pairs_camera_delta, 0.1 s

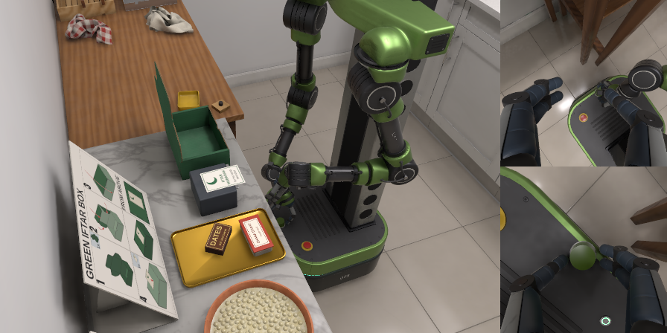R 133 234 1946, -10 85 51, -94 -25 23, 46, tips 0 -32 145, 12 32 147, -12 32 147. L 86 86 1649, -43 49 76, 33 -69 64, 61, tips 0 40 145, 12 -39 147, -12 -38 147. Base. Camera 1837, 0 -70 -72

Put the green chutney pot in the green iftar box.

R: position x=+0 y=+0 z=+1 grip=-20 thumb thumb_x=+0 thumb_y=+11 thumb_z=+0 index index_x=+0 index_y=-12 index_z=+0 middle middle_x=+0 middle_y=-12 middle_z=+0 | L: position x=+0 y=+0 z=+0 grip=+1 thumb thumb_x=+0 thumb_y=+1 thumb_z=+0 index index_x=+0 index_y=-1 index_z=+0 middle middle_x=+0 middle_y=+0 middle_z=+0 | base forward=+0 left=+0 turn_left=+0.0
